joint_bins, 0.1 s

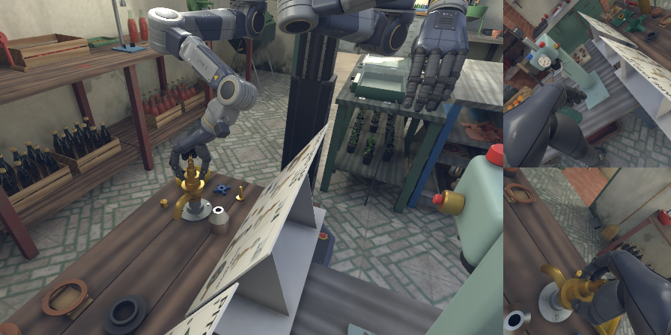R joints 15 87 -106 78 62 -97 130, 541 -139 123, 0 0 -100, 42 -91 0, 30, tips 20 24 124, 25 70 125, 5 68 125, -10 40 60, -21 40 54. L joints -37 105 60 114 -79 -103 -75, 420 293 374, 0 0 -100, -100 0 0, 96, tips 15 12 123, 21 -106 124, 4 -106 125, -13 -107 122, -28 -104 102. Torso joints 615. Base. Camera 1022 225 546, -76 -32 -56, -41 91 4

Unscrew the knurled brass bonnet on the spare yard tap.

143 131 124 146 115 151 101 39 127 127 128 128 128 128 128 128 128 128 128 128 128 129 127 128 128 128 128 128 128 128 255 128 128 128 128 128 128 128 128 128 128 128 128 128 128 128 128 128 128 128
